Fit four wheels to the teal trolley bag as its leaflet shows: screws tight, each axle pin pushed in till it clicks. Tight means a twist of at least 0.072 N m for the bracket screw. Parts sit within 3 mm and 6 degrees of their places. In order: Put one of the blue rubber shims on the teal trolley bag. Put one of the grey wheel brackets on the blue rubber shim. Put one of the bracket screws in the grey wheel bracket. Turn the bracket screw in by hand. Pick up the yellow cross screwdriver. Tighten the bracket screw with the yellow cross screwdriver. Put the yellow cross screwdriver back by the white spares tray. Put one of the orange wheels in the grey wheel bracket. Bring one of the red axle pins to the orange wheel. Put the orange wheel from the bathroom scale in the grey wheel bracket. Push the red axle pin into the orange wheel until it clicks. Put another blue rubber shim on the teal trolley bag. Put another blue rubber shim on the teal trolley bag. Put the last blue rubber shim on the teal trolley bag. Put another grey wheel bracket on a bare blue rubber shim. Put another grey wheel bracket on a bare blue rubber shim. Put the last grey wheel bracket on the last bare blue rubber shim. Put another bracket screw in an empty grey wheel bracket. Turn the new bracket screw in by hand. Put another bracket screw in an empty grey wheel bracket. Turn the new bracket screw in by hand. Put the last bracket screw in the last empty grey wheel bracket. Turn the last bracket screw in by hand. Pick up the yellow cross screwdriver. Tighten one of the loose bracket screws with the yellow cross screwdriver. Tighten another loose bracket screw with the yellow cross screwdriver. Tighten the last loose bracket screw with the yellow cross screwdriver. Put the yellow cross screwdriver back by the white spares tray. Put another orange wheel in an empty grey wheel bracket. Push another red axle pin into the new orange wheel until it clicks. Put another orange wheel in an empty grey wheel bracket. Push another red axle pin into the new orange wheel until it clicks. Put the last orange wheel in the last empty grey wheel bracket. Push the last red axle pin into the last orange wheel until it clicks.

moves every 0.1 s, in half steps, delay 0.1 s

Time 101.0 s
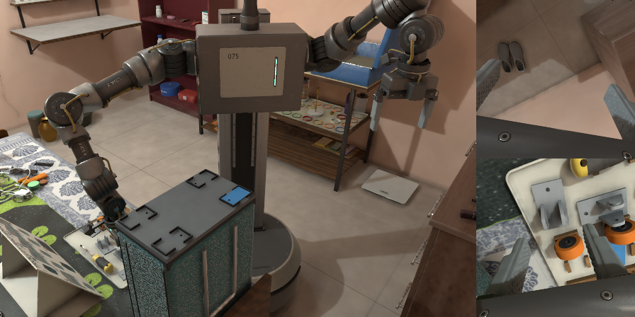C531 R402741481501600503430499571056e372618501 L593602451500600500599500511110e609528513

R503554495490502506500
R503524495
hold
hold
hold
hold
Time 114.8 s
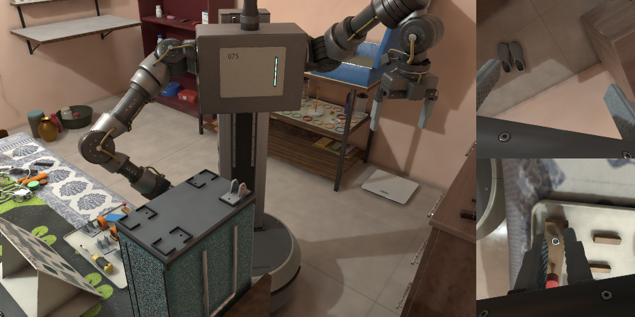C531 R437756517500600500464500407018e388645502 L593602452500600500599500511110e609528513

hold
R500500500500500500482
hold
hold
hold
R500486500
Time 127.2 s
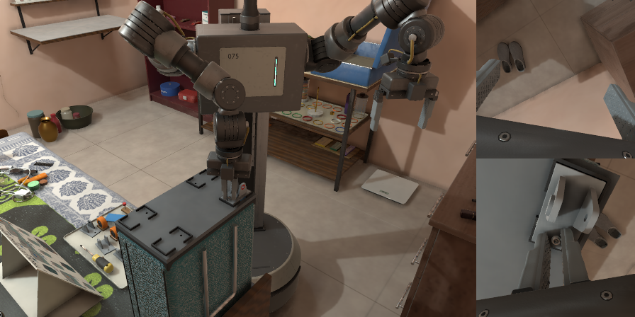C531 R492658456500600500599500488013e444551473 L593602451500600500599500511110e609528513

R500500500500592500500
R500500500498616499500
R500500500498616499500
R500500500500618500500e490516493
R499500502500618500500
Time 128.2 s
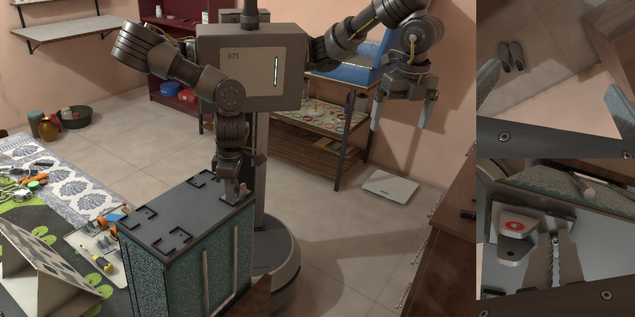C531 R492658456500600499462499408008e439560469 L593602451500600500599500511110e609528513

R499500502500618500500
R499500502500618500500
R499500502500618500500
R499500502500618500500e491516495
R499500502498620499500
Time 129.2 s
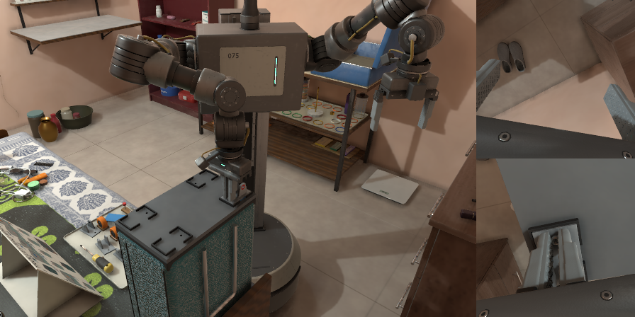C531 R492658456500600499436500577008e436566468 L593602451500600500599500511110e609528513

R501500503500618500500
R501500503500618500500e500500500
R499500502501618498500e501492503
R499500502500618500500
R499500502500618500500
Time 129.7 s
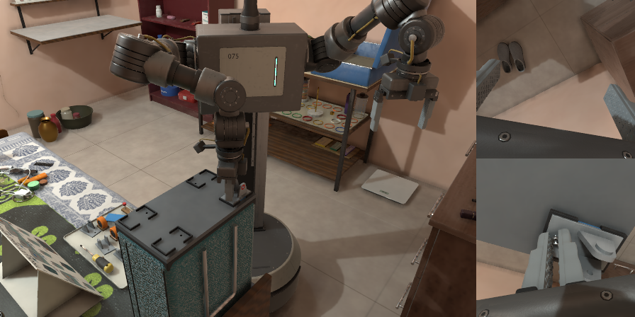C531 R492658456499600499533501594008e437565468 L593602451500600500599500511110e609528513

R500500500498616499500e498502499
R500500500499608497500e499494502
R500500500500572500500
R500500500500532500500
hold
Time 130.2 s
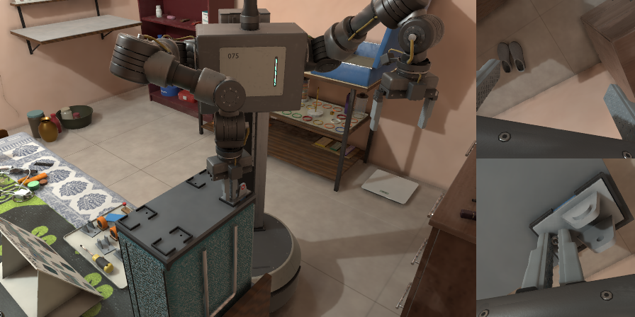C531 R492658456499600500592501540008e437566468 L593602452500600500599500511110e609528513

hold
hold
R500500500500454500510
R500500500500408500505
R500500500502384501500e508478506
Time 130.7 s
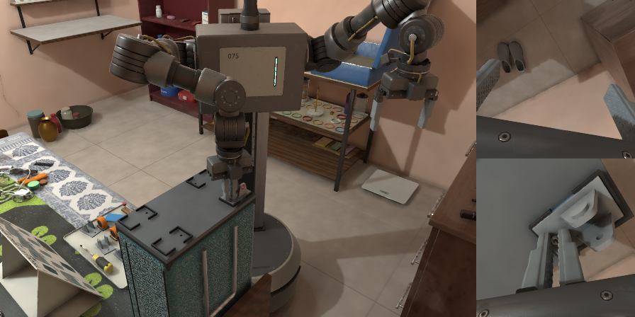C531 R492658456499600499577501564010e437565468 L593602452500600500599500511110e609528513

R500500500502382501500
R500498500500382500500
R499498502500382500500
R499498502500382500500e510476507
R500500500499380502500
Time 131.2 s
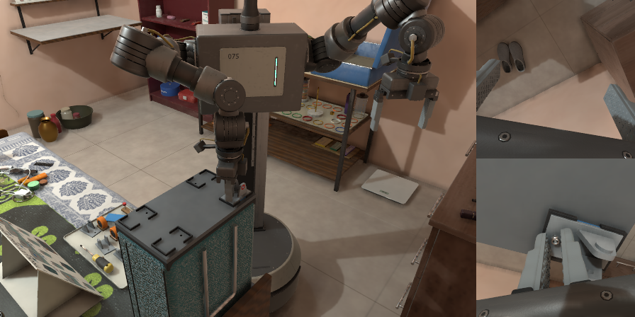C531 R492658456500600499485500599013e439560469 L593602452500600500599500511110e609528513

R502500501500382500500
R502500501500382500500e511480508
R498498499502382501500
R498498499502382501500
R500498500500382500500
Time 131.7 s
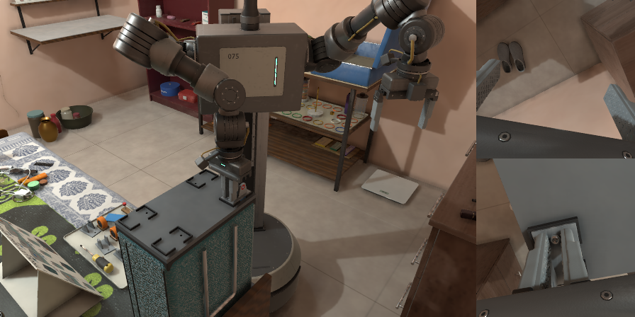C531 R492658456499600500408499538013e442555471 L593602452500600500599500511110e609528513

R500500500500382500500
R500500500500382500500e504494502
R500500500500380500500
R500500500500382500500e496504498
R500500500500384500500
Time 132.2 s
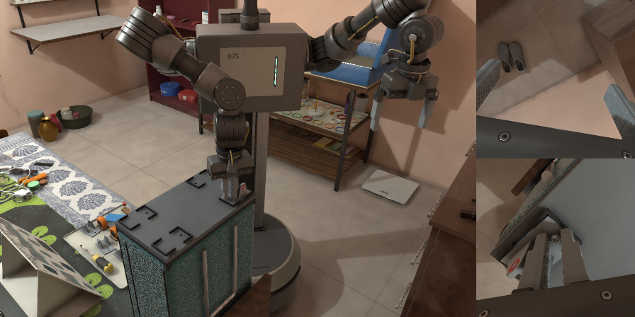C531 R492658456500600499420499440013e443553472 L593602452500600500599500511110e609528513

R500500500500384500500
R500500500500382500500e503502499
R501500503502382501500
R499500502502382501500e499506497
R498498499500384500500e498502499
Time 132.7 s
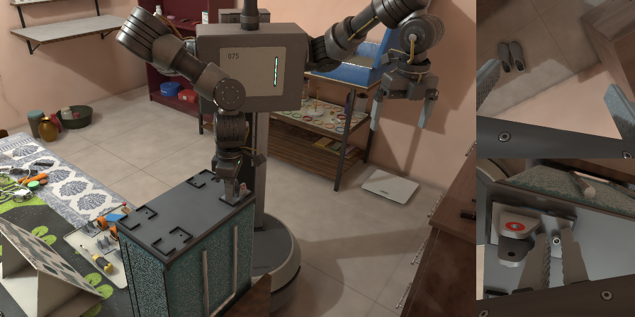C531 R492658456499600500510500401013e443553472 L593602452500600500599500511110e609528513

R500500500500384500500
R500500500500382500500e500502500
R500500500500382500500
R500500500502382501500
R500498500499388502500
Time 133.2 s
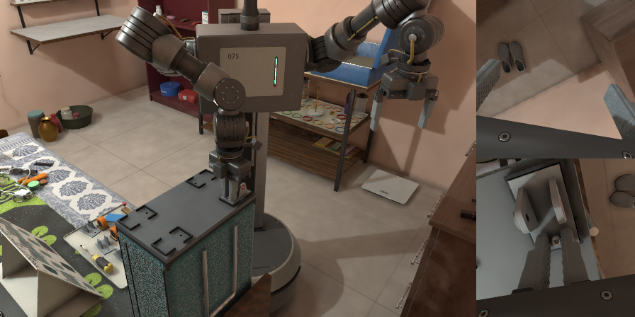C531 R492658456500600500590500457013e443552473 L593602451500600500599500511110e609528513

R500500500499428502500
R500500500500470500500
hold
hold
hold
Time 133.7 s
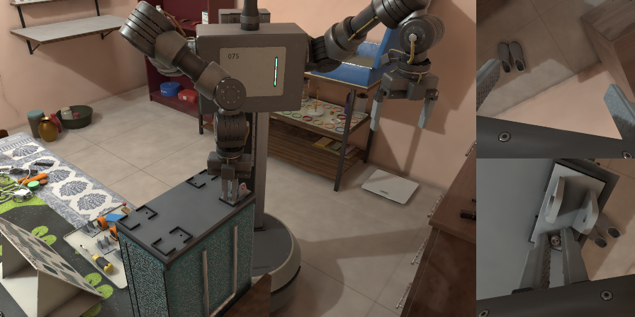C531 R492658456499600499599501488013e445551473 L593602451500600500599500511110e609528513

R500498500500546500487
R501498503500592500500
R500500500500618500500
R500502500498618499500
R498502499498618499500
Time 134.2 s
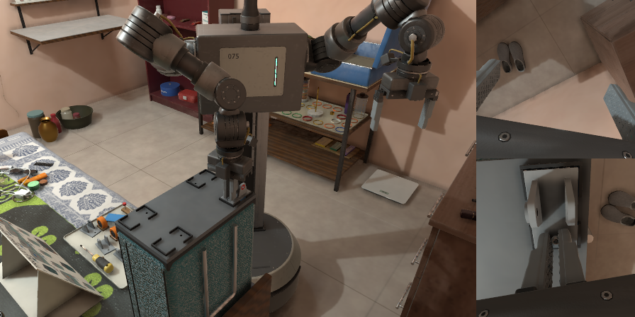C531 R492658456499600500568500426008e442555471 L593602452500600500599500511110e609528513

R498502499498618499500
R497502501500618500500e490516493
R497502501500618500500
R497502501500618500500
R499502502500616500500
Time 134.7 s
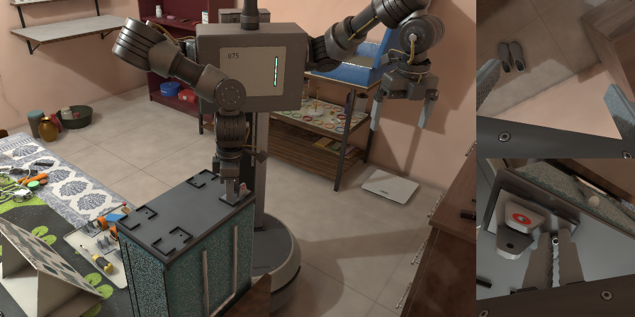C531 R492658456500600499471499404008e439560469 L593602452500600500599500511110e609528513

R499502502500618500500
R499502502500618500500e494520494
R498502504500618500500
R498500504500618500500
R498500504500618500500e496516495
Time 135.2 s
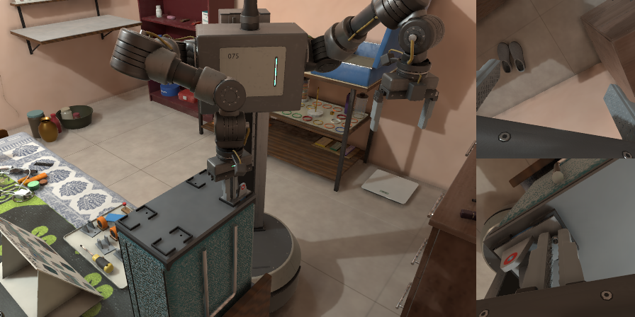C531 R492658456500600499403499475008e437565468 L593602451500600500599500511110e609528513

R498500504500618500500
R501500503500618500500e502496501
R501500503500618500500
R501500503500618500500e502496501
R501500503500618500500e502494501
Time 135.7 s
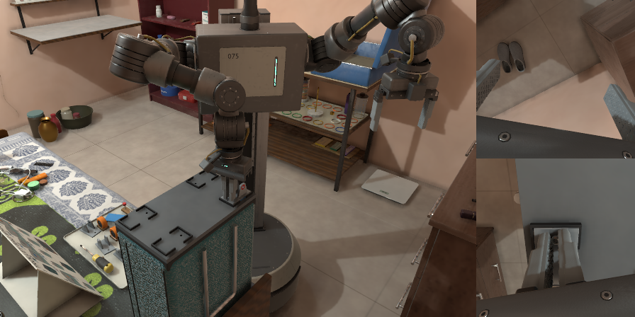C531 R492658456499600499429500570008e437566468 L593602451500600500599500511110e609528513

R501500503498616499500
R501500503498616499500e496508498
R501500503501618498500e502498501
R501500503501618498500e504494502
R502500501500618500500
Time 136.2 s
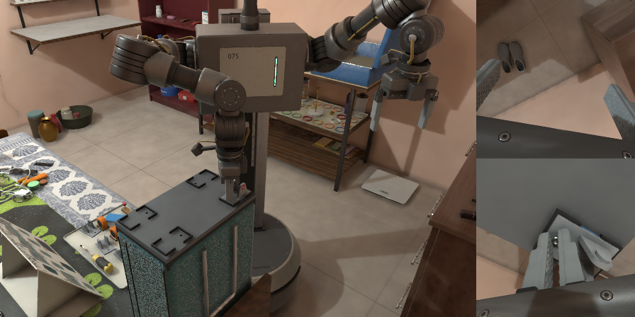C531 R492658456499600499513501599008e437565468 L593602451500600500599500511110e609528513

R502500501498618499500e500500500
R502500501499618497500e499496502
R500500500499610497500
R500500500500572500500
R500500500500530500500
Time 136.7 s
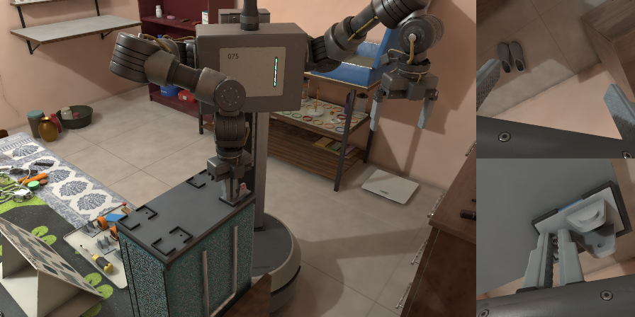C531 R492658456499600499591501541008e436566468 L593602452500600500599500511110e609528513

hold
hold
R500500500500454500510
R500500500500408500505e507484504
R500500500502384501500
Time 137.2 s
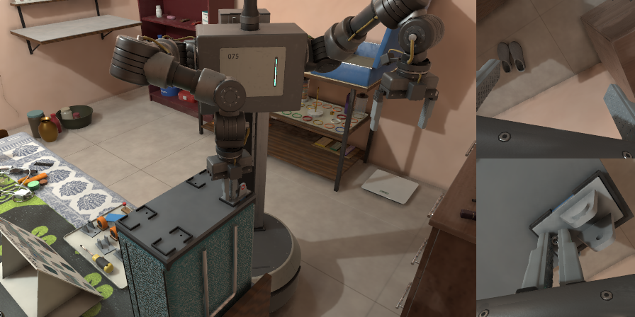C531 R492658456499600499576501565014e437565468 L593602452500600500599500511110e609528513

R500500500502384501500
R500500500500382500500e508480506
R500500500500380500500
R500498500500382500500
R499498502500384500500e510478507
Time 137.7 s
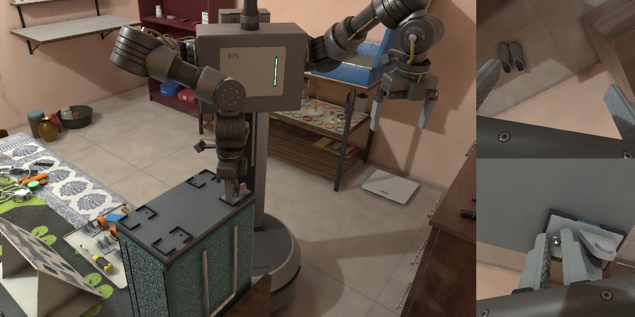C531 R492658456499600499495501600013e439561469 L593602452500600500599500511110e609528513

R500500500500382500500
R500500500500382500500
R500500500500382500500
R499500502501384503500e513478509
R500500500501382503500
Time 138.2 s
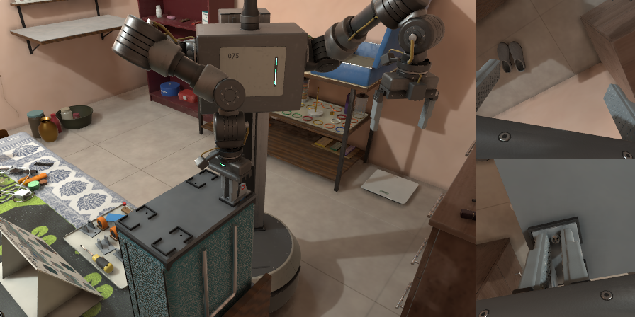C531 R492658456500600499408500539013e441556471 L593602451500600500599500511110e609528513

R500498500500380500500
R500498500500382500500e501492503
R498500499500382500500
R498500499500382500500
R500500500502382501500e498502499
